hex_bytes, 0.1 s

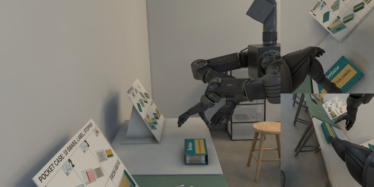R 387 463 1389, -4 100 -3, -81 -6 -58, 25, tips 47 87 62, 22 120 81, 4 129 85, -15 123 80, -34 103 71. L 206 411 1257, -5 100 1, 96 5 -26, 81, tips 13 22 96, 17 -102 97, 3 -101 98, -11 -102 95, -23 -93 82. Base. Camera 532, -1 19 98, 100 7 0

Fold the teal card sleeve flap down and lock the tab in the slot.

800800800800800800B20800800800800800800800800800800800800800800800800800800800800800000800800800800800800800800800800800800800800800800800800
